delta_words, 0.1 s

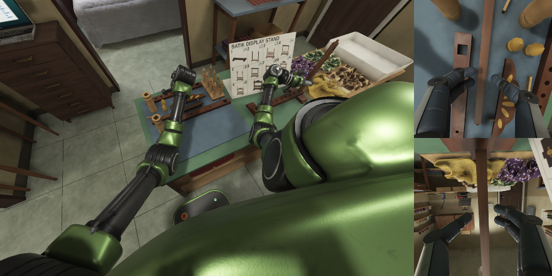R 565 520 674, 86 23 46, -48 5 88, 39, tips 0 -29 145, 12 28 147, -12 27 146. L -165 597 535, -18 98 -10, -46 0 89, 27, tips 0 23 145, 12 -21 147, -12 -21 146. Base. Head -26 61. Camera 673, 0 88 48, 100 0 0

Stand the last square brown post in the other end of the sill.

R right 0 open 1t500500500i500500500m500500500 L left 1 down 1 near 1 tipaway 0 open 1t500500500i500500500m500500500 B500500500 E500500
